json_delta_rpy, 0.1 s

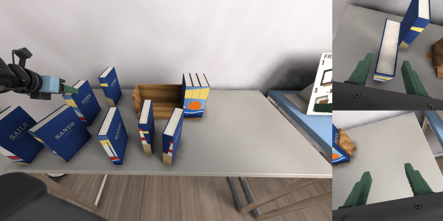R 545 -297 265, 73 21 -65, 28 -96 0, 60. L 487 511 192, 70 18 -69, 25 -97 0, 52. Base. Head 17 42. Camera 212 25 460, 71 22 -67, 30 -96 0

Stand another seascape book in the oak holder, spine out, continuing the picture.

{"left": {"position": {"x": 1.6, "y": 0.5, "z": -11.1}}}
